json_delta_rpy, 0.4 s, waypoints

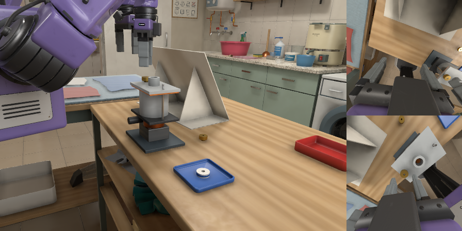R 422 -59 237, 0 0 -100, -75 -66 0, 44. L 490 145 259, 0 0 -100, 0 -100 0, 94. Base. Camera -65 -711 328, 65 70 -31, 74 -68 2

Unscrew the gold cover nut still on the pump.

{"right": {"position": {"x": 0.3, "y": 0.2, "z": -46.3}, "rotation": {"roll": 0.1, "pitch": 0.0, "yaw": 0.1}}, "left": {"position": {"x": 0.0, "y": -0.1, "z": 0.0}}}
